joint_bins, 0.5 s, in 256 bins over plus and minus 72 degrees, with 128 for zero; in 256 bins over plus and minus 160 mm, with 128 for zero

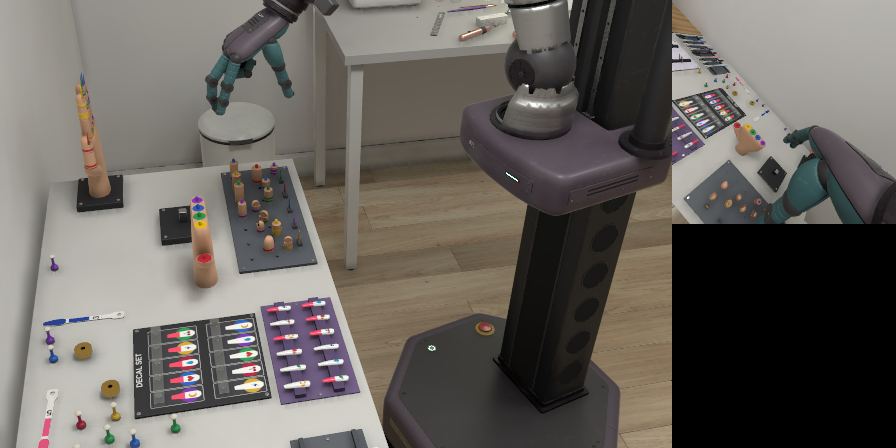R joints 71 17 58 107 -6 28 -15, 521 -126 1046, 0 0 -100, 100 0 0, 96, tips 15 -12 123, 23 106 124, 6 106 125, -10 39 70, -22 39 64. Torso joints 653. Base. Camera 923 954 1629, -37 -72 -58, -89 45 1

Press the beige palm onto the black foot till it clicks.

111 131 115 126 118 124 143 182 128 143 129 129 111 129 128 113 128 128 129 125 128 128 127 128 128 128 128
